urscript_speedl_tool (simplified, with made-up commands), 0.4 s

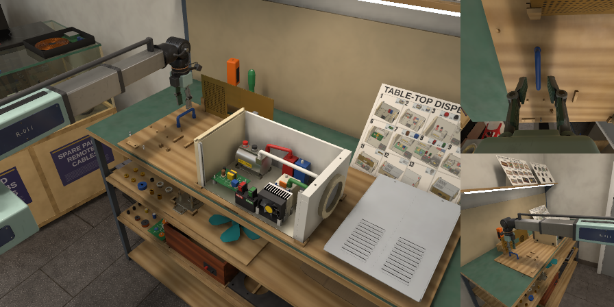R -200 728 1314, 0 100 0, 78 0 -62, 38. Base. Camera 829, -1 60 80, 100 2 0

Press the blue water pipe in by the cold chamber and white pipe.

speedl(in_tool([0.002, 0.005, 0.088, 0.00, 0.00, 0.02]), a=5)
rq_move(153)
set_base([0.000, 0.000, 0.000])
